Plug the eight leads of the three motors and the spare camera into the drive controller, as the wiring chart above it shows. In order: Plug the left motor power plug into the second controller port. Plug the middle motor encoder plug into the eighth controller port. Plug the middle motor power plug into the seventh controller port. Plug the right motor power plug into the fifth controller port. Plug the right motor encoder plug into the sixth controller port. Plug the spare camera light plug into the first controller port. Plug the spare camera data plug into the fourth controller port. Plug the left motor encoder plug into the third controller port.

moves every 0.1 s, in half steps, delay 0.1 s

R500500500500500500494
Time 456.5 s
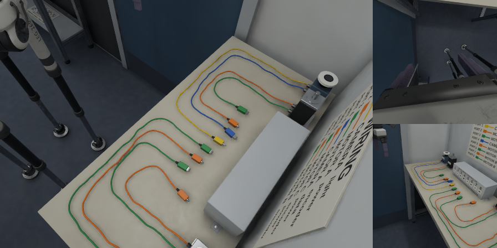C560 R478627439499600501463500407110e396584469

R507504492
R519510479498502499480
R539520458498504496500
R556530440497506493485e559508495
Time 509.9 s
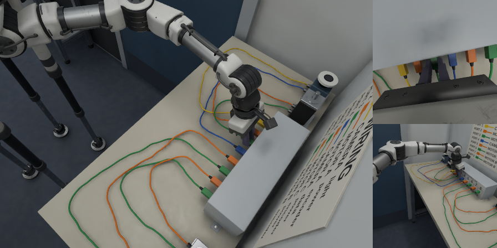C560 R560674337526594479436501423016e476615408

R496498502500500500510
hold
hold
hold
hold
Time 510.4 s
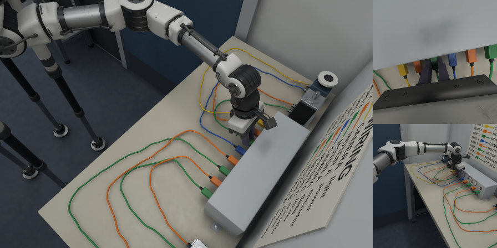C560 R560674337526594479436501423026e476615409

hold
R498498499
R493480503e501482503
R485458510500500500540e496468514
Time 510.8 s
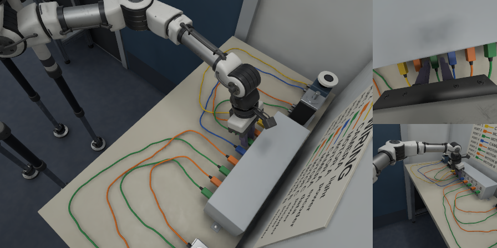C560 R559673338526594479436501423026e476614409

R466434517500500500540e486458536
R447420519500500500540e477452551
R432412520e471448557
R425414521e467446555
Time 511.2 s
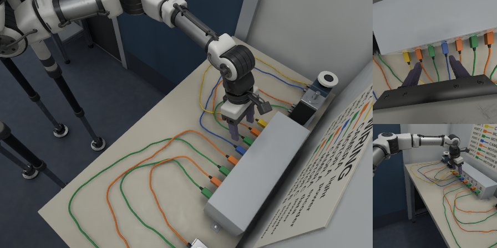C560 R550657341527594479436501423080e472605419

R436430518e472458544
R453450512e478468529
R475476506
hold
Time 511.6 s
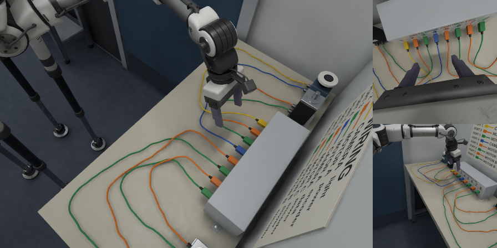C560 R540646344526594479436501423080e467597426

hold
hold
hold
hold
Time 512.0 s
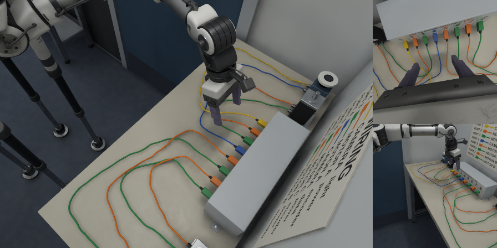C560 R540646344526594479436501423080e467598426

hold
hold
hold
hold
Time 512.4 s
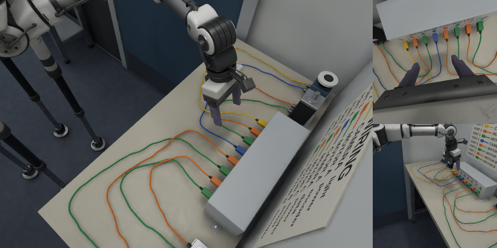C560 R540646344526594479436501423080e467598426

done
